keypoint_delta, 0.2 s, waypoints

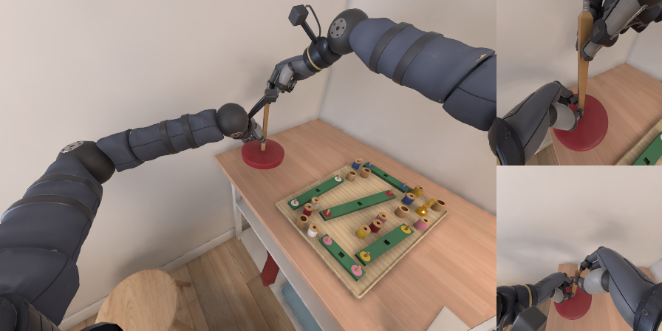R 59 222 520, -48 87 -13, -25 1 97, 0, tips 14 45 123, 16 65 125, 6 45 62, -10 43 56, -22 42 51. L 51 362 515, 55 82 17, 31 -1 -95, 0, tips 15 -49 119, 15 -69 127, 6 -45 62, -10 -43 55, -22 -42 51. Base. Head 14 42. Camera 539, 0 67 74, 100 0 0

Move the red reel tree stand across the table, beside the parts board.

R512497495507499484498498490t507536477i507460478m500499501r500500501l500500500 L518498480497501514487501520t509466473i510549476m500500500r500500500l500500500 B500500500
